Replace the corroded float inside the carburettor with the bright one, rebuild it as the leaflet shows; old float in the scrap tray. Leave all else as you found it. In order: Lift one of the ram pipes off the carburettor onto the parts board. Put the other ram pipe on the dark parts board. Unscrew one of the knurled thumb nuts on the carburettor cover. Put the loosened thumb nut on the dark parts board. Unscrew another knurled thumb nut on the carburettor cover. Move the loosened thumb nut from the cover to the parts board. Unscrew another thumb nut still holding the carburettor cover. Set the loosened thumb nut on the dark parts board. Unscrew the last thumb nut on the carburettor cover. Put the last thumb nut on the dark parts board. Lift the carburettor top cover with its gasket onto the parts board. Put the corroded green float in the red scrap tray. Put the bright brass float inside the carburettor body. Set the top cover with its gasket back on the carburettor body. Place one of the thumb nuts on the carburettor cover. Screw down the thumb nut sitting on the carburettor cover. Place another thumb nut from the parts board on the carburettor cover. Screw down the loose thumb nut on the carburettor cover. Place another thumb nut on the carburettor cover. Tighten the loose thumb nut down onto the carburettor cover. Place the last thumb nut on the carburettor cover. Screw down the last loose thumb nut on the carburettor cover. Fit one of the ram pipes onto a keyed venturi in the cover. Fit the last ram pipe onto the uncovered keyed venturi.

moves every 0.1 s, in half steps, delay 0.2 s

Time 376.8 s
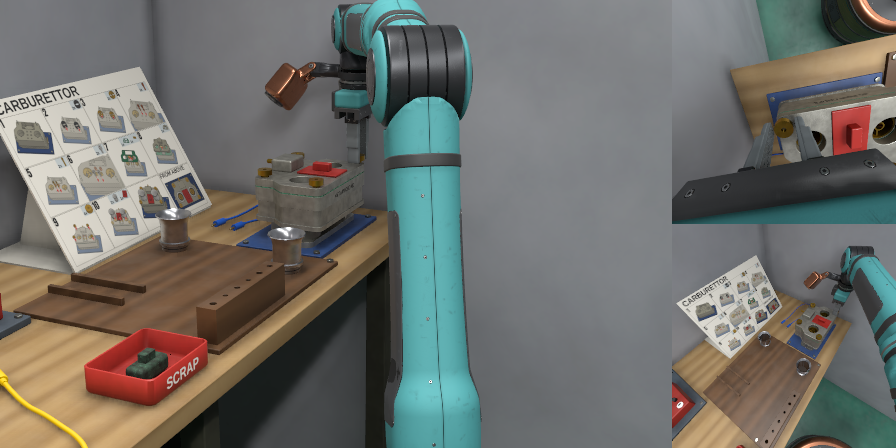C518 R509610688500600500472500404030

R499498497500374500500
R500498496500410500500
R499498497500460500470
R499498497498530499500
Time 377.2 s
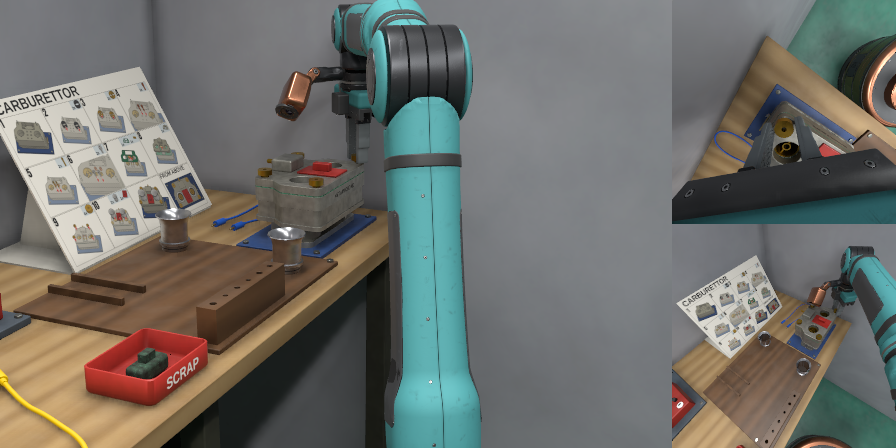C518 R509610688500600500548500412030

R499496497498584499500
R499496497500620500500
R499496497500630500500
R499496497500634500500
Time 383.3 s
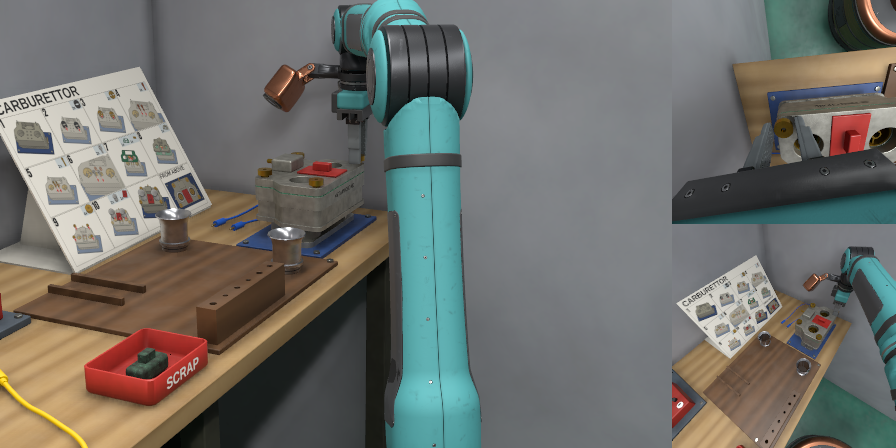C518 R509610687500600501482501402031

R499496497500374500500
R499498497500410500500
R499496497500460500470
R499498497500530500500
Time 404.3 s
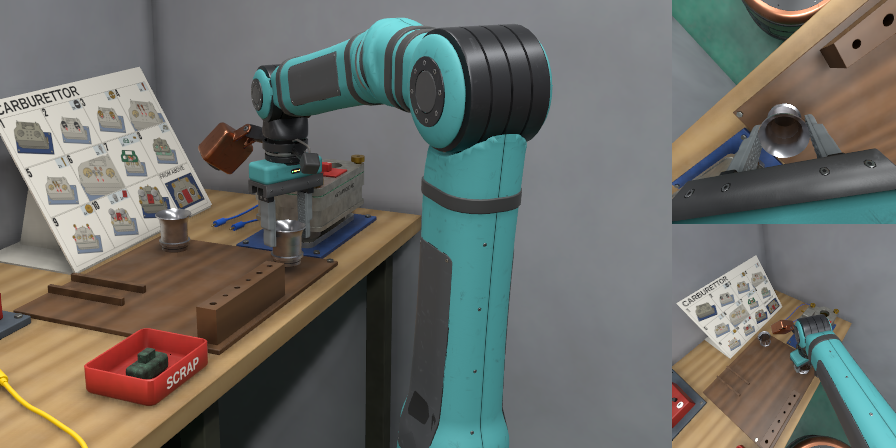C518 R481624620500600501425501434058

R506360538
R510374565
R513396591
R516434617
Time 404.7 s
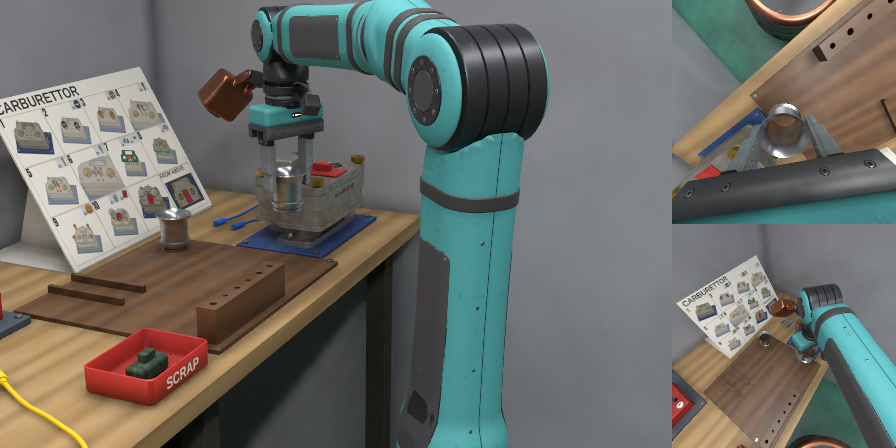C518 R481602624500600501425500434058

R520470632
R519506634
R519532621
R514548585500500500500
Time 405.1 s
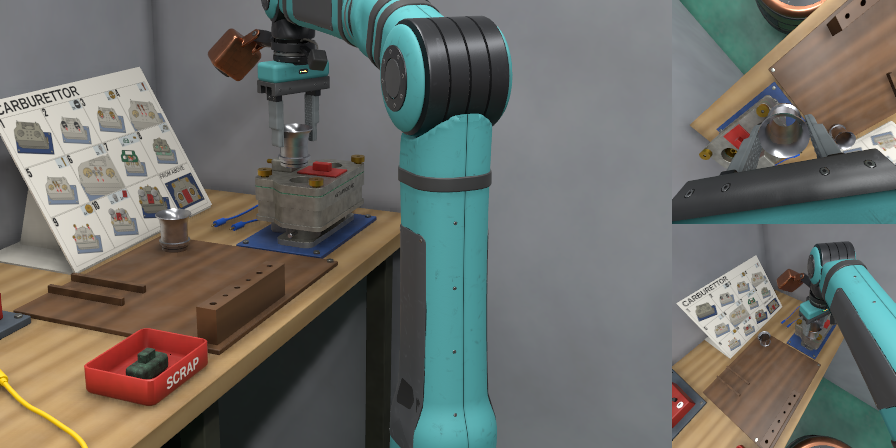C518 R484591644500600500425500434058

R508552546
R503536517
R501518503
hold
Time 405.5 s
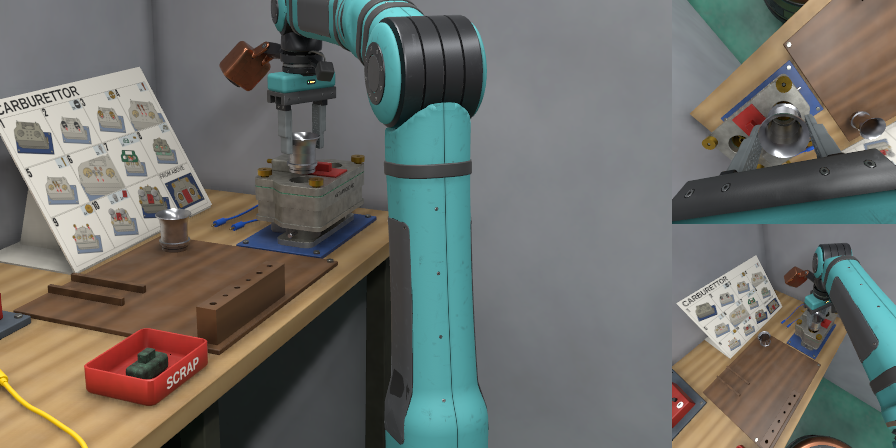C518 R486599658500600500425500434058

hold
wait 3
R499498497500504500500
R499502497500516500500
R499506497500530500500
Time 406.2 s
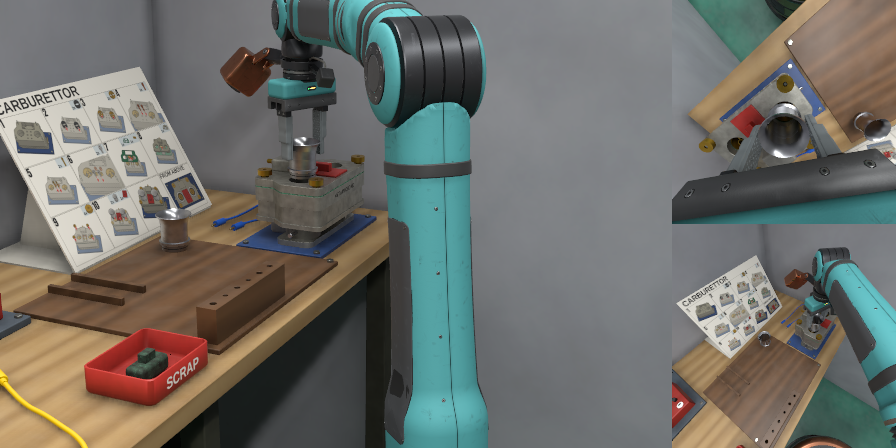C518 R486601658500600500425500434058

R499508497500542500500
R499508497500544500500
R499504497500532500500
hold
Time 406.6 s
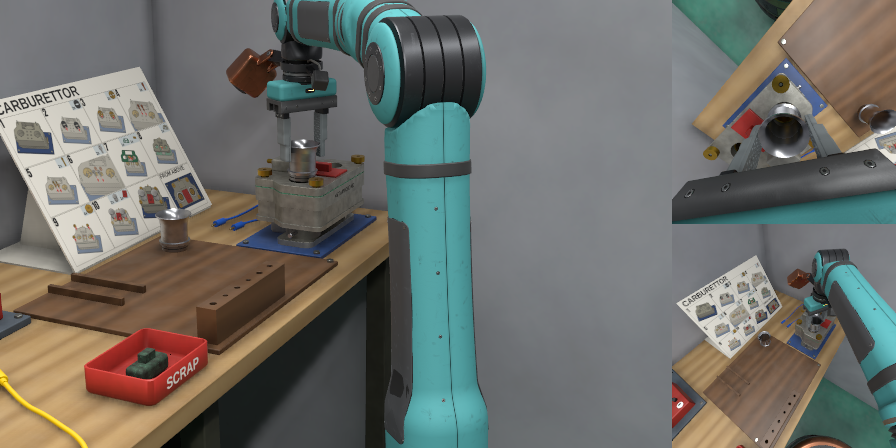C518 R486602658500600500417500445058

hold
hold
hold
hold
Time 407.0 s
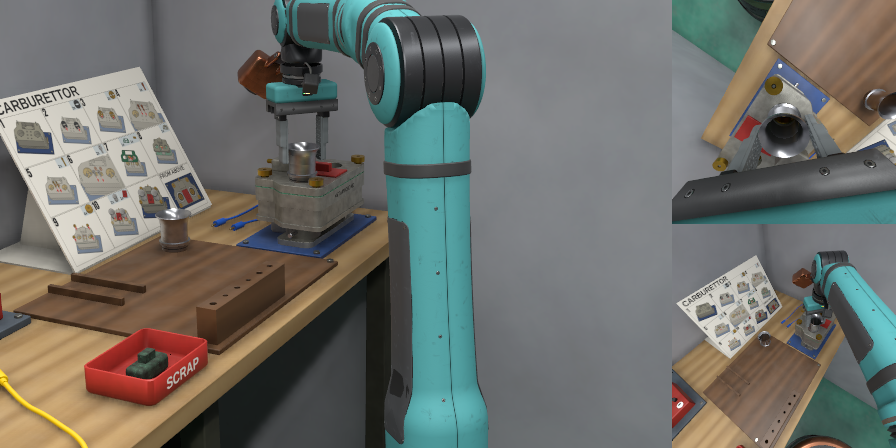C518 R486603658500600500410500457058

hold
hold
R500496496
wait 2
R499512497
R499528497
R499540497
R499540497
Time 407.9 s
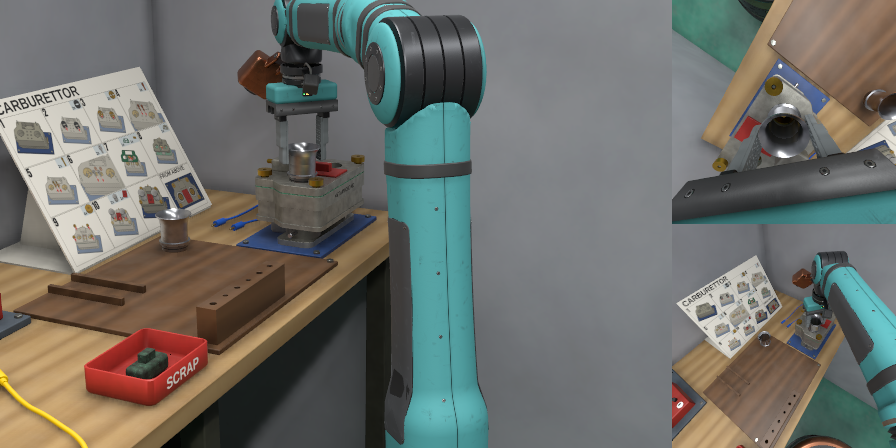C518 R486603658500600500410500457058

R499540497
hold
hold
hold
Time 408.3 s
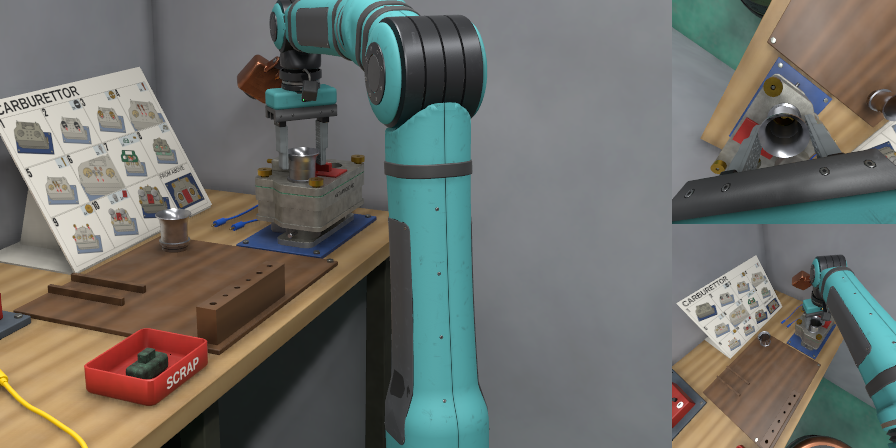C518 R486605658501600502410501457057

R500516496
R500496496
R500492496
hold
hold
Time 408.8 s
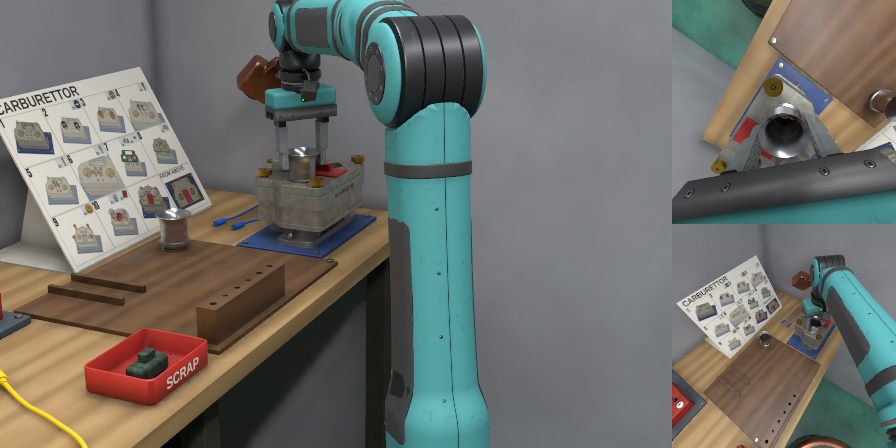C518 R486605658502600501410502457057

hold
R500492496498500504523
hold
R499494497
hold
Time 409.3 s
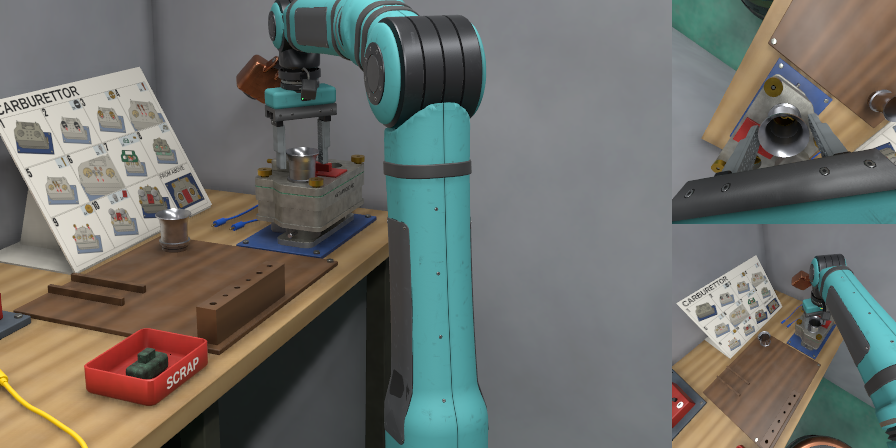C518 R486604658501600501410502457077

hold
hold
R499474497
R497450496
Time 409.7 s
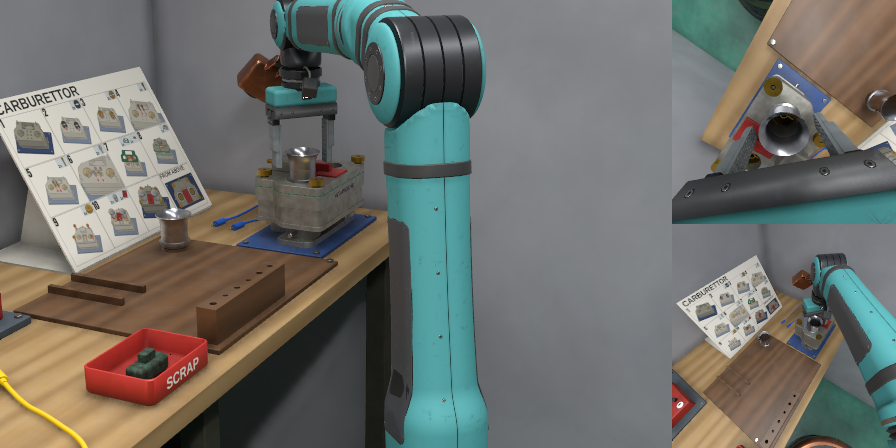C518 R485604658500600500410500457080

R485424495
R465414489500502500500
R425424481500504500500
R386442473500506500500
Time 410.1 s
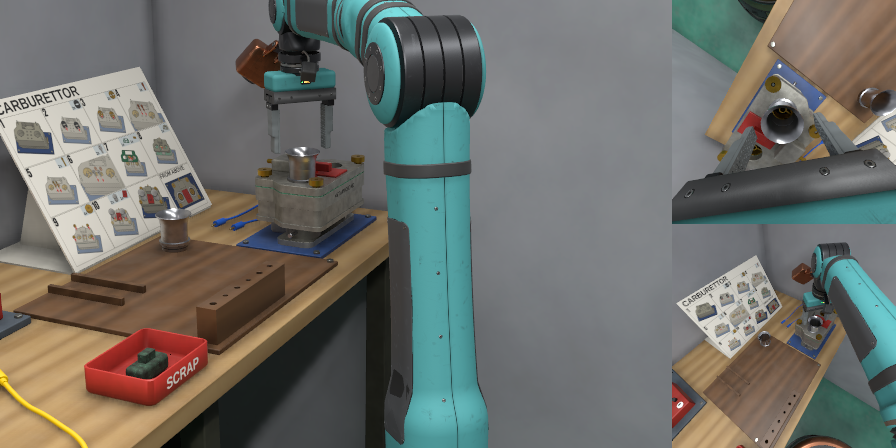C518 R484596658500600500410500457080

R356466467500506500500
R344484463500506500500
R344502463500506500500
R349524463499508502500
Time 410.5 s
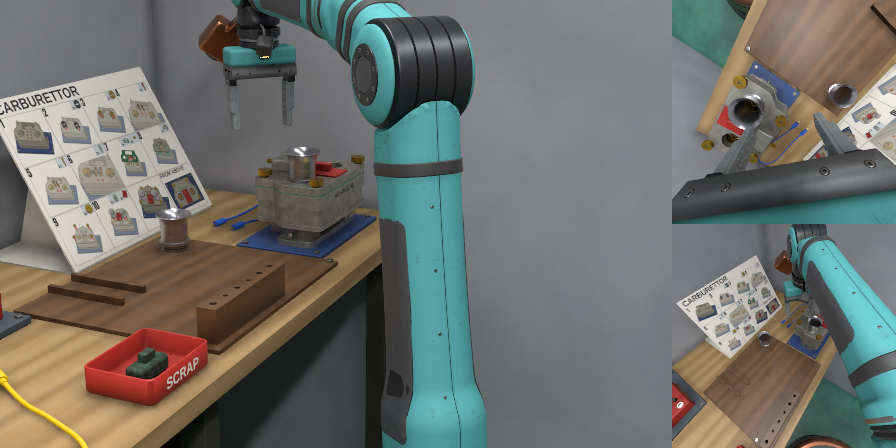C518 R466587654501600500408501460080

R365556467501508503500
R386590473501508503500
R420618481
R451628487499506502500
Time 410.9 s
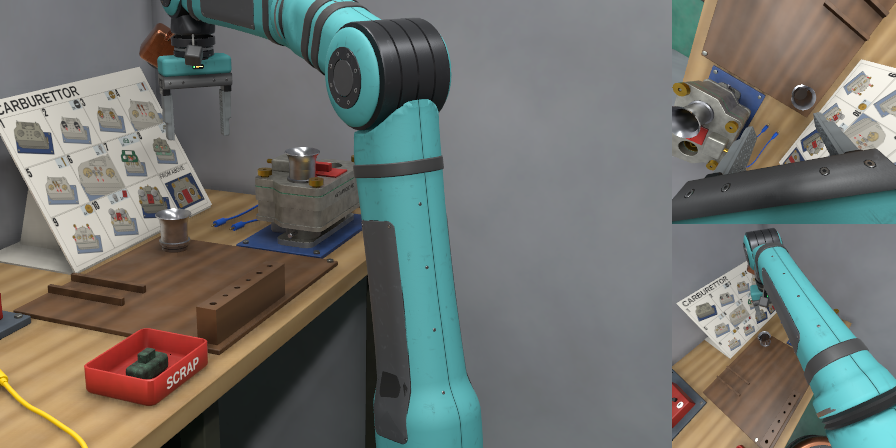C518 R441592648501600500407501464080

R477612493
R491586496
R497550496500502500500
hold
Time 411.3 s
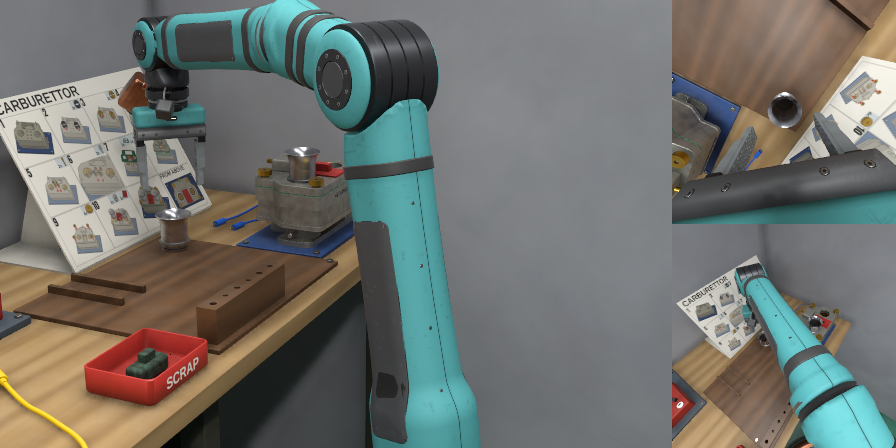C518 R432613646500600500406500467080

R501504498
hold
hold
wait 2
R502498501
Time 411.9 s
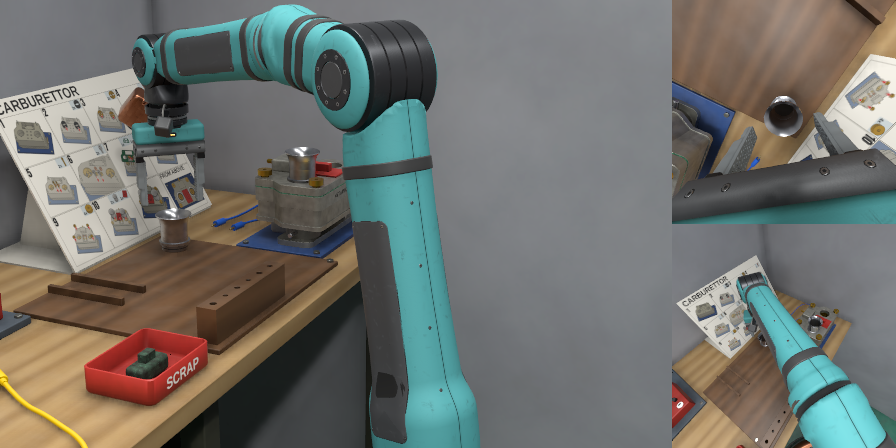C518 R432617646500600500405500468080

hold
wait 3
R504510497
R504522497
R504534497
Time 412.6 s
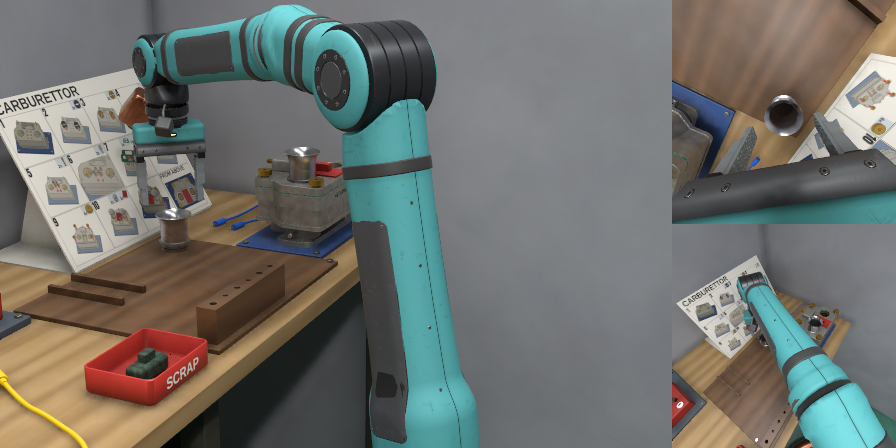C518 R432617646500600500405500468080

R501540498
R501542498
R501542498
R501530498
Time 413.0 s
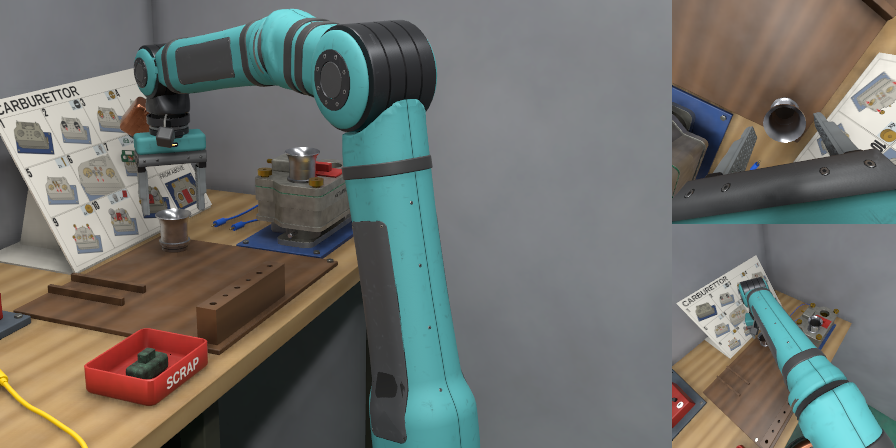C518 R432622646500600500405500468080

R501518498
hold
hold
hold
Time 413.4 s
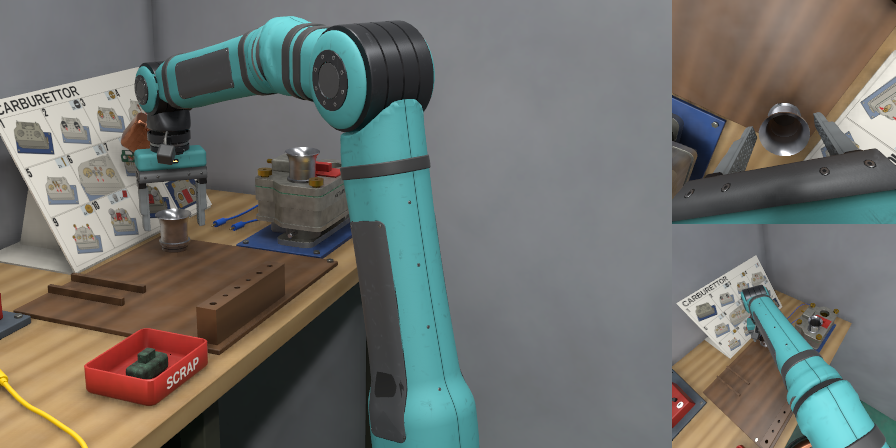C518 R432628646500600500405500468080

R501498498502500501460
R501498498502500501460
R501496498500500500460
R501496498500500500490
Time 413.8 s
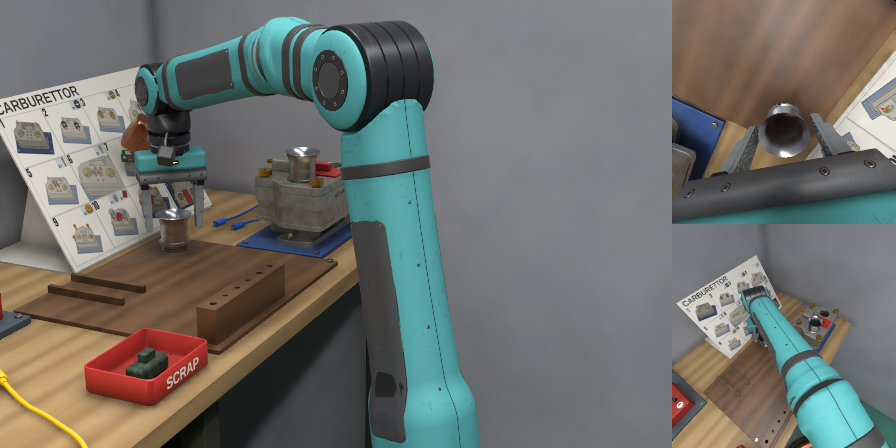C518 R432629646500600500405500468061

R501498498500500500490
R501498498500500500490
hold
hold
hold
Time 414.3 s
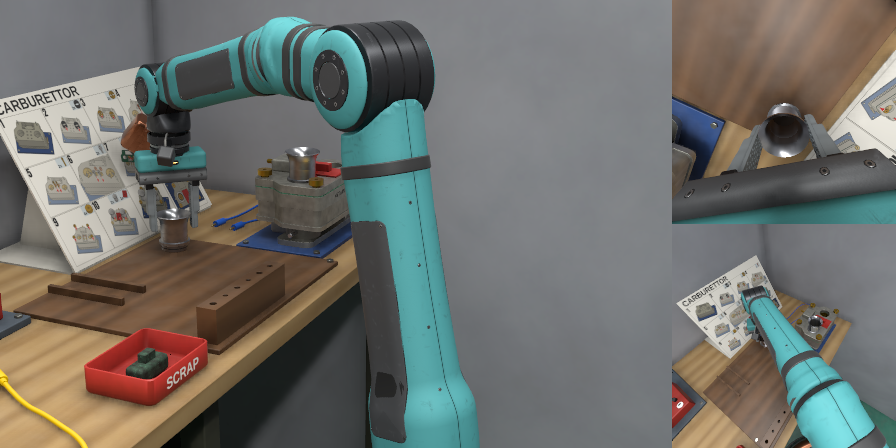C518 R432629646500600500405500468057

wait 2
R503470499500498500500
R504438500500494500500
R507392504502488501500
R514362507500482500500
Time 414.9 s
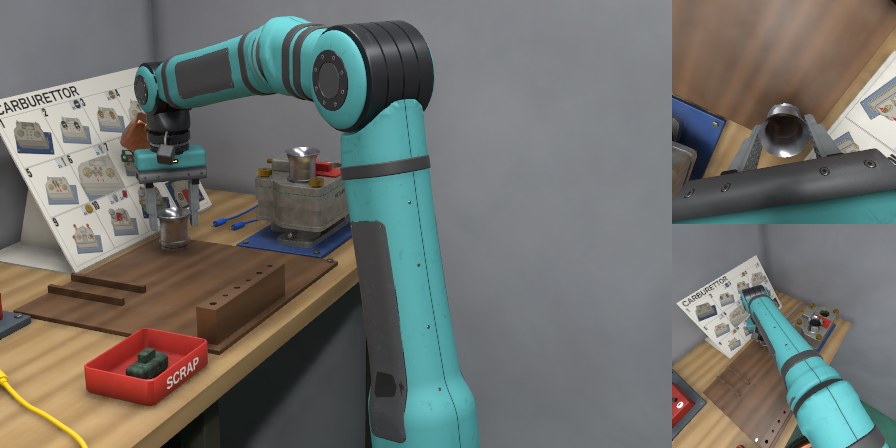C518 R432627646501600500406500467057

R531348515500478500500
R549348527500476500500
R579370543500476500500
R605398558500478500500
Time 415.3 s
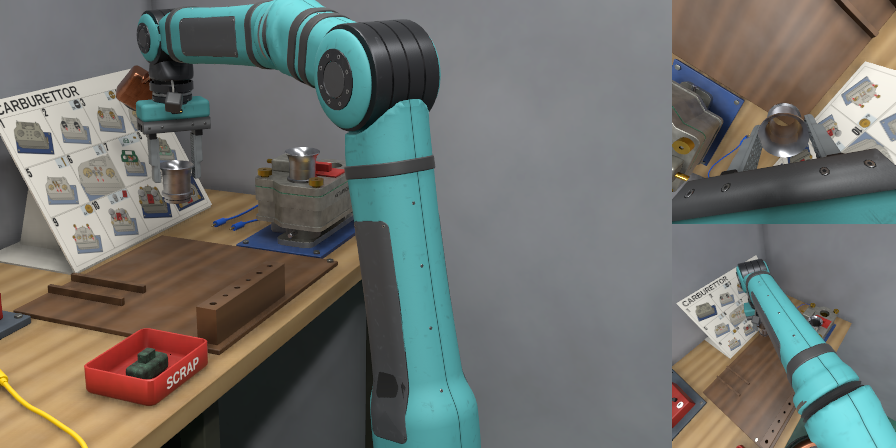C518 R435605648500600500410500457057

R628440570500478500500
R640470578500478500500
R645490580500476500500
R647498581501476498500
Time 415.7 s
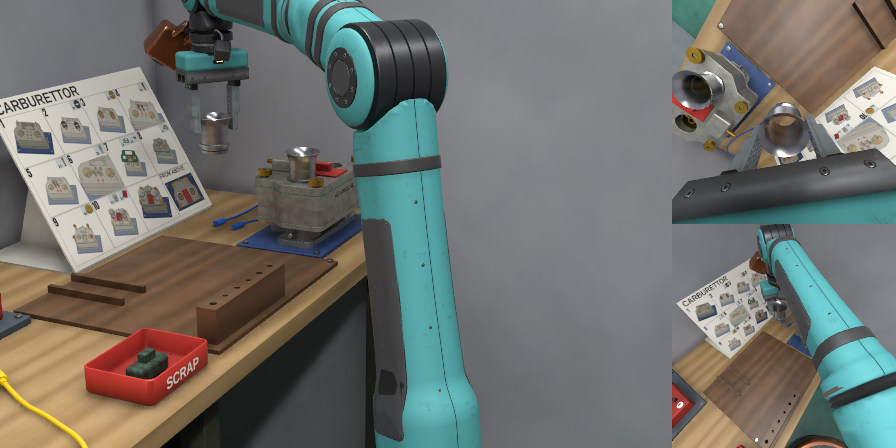C518 R452589658500600500416500446057

R647502581501476498500
R645506580501476498500
R636522576501478498500
R623542567501480498500
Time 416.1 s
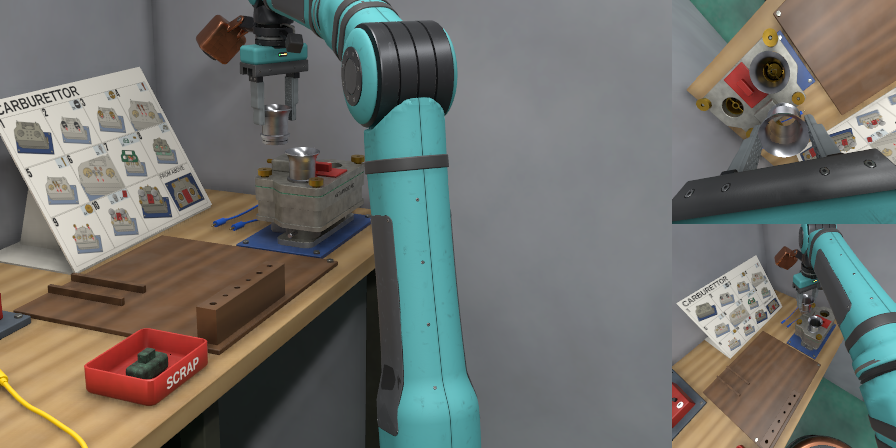C518 R477589672499600500425500434057

R586558547501484498500
R550562525501488498500
R517546506
hold
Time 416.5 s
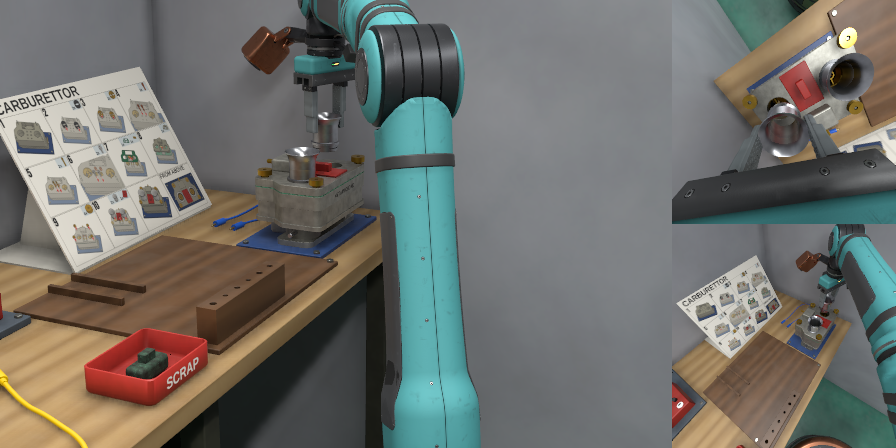C518 R496596683499600500433500426056

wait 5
R497496496
hold
hold
hold
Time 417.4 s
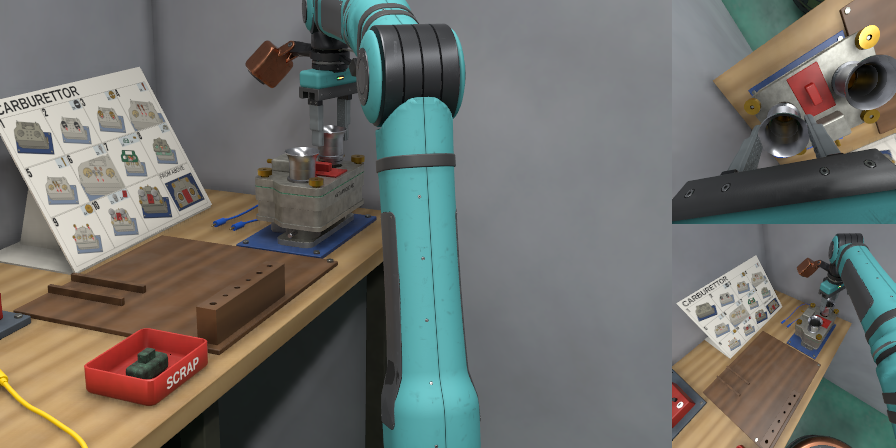C518 R497601684500600500434500425056

R499498497
R498500499500496500500
R498504499500484500500
R499508497500470500500
R499508497500458500500
R500508496500456500500
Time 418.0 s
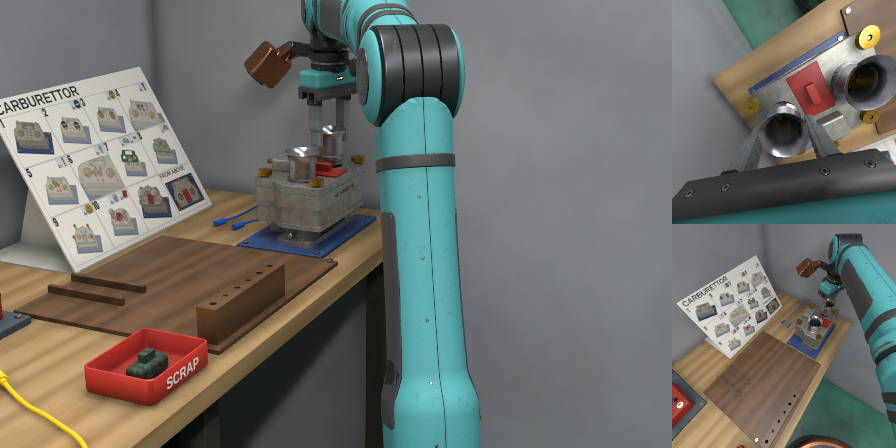C518 R497601684500600500436500423056

R501504498500468500500
hold
hold
hold
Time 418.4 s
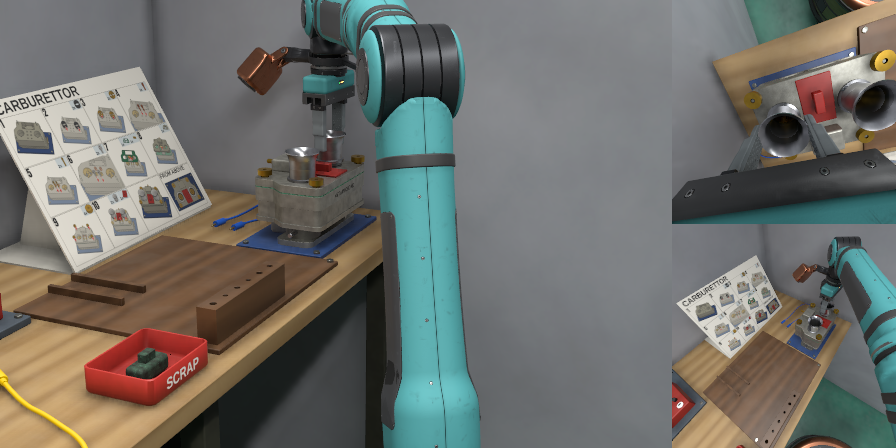C518 R497603684500600500456500410056

hold
R499512497
R499526497
R499538497
R499540497
